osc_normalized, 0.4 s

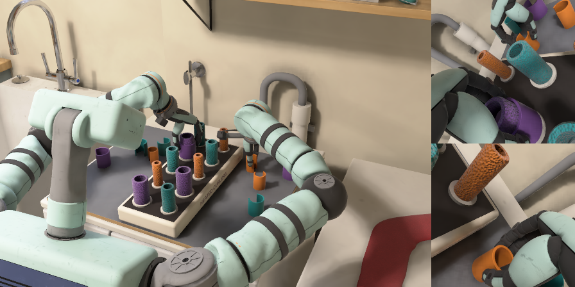R 692 -166 897, 1 -1 -100, 98 18 0, 23, tips 13 23 104, 17 59 105, 3 59 105. L 639 -5 943, 1 1 -100, -77 64 0, 40, tips 13 -12 104, 18 -64 105, 3 -64 105. Base. Camera -369 -474 1591, 81 31 -50, 36 -93 -1

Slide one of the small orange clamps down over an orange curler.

[-0.039, 0.029, 0.261, 0.002, 0.003, 0.100, 0.78, -0.014, -0.079, 0.051, 0.002, 0.048, 0.027, 0.003, 0.025, 0.016, 0.002, 0.000, 0.011, 0.000, 0.000, 0.000, -0.07, 0.001, 0.064, 0.004, 0.003, -0.039, 0.004, -0.002, -0.026, 0.004, 0.000, 0.000, 0.000]
